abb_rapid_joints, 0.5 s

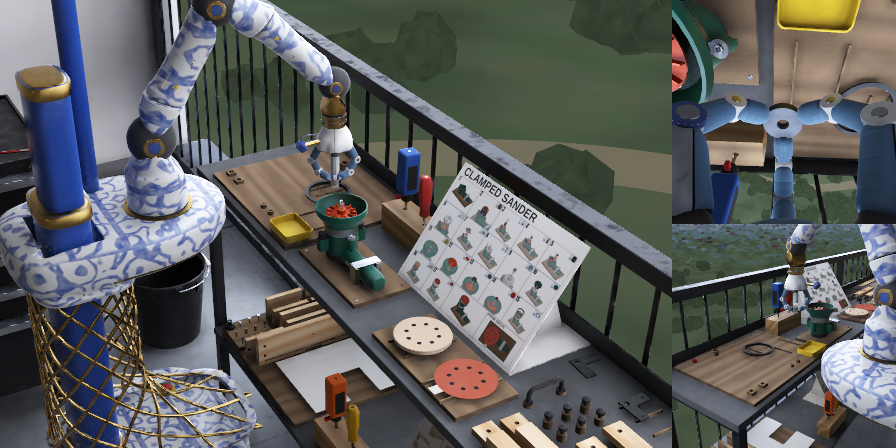R joints 14 22 -5 112 2 46 -83, 459 -127 145, 0 0 -100, 45 89 0, 28, tips 0 -23 132, 19 11 132, -19 10 132. Torso joints 515. Base. Camera -596 -2048 1298, 42 76 -50, 88 -48 0
MoveAbsJ [13.8,22.0,-4.6,112.0,2.2,45.8,-82.6], vmax, fine, tool0;
g_MoveTo 28.3;
Set_thumb [0.0,-22.9,132.4];
Set_index [19.1,10.7,132.1];
Set_middle [-18.9,10.4,132.3];
Set_torso [515.4];
Set_base [0.0,0.0,0.0];

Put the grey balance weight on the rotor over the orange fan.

MoveAbsJ [24.5,19.2,-7.3,109.9,2.8,51.1,-96.2], vmax, fine, tool0;
g_MoveTo 13.3;
Set_thumb [0.0,-20.3,131.2];
Set_index [15.0,8.2,130.1];
Set_middle [-14.9,7.9,130.3];
Set_base [-0.1,0.2,0.0];
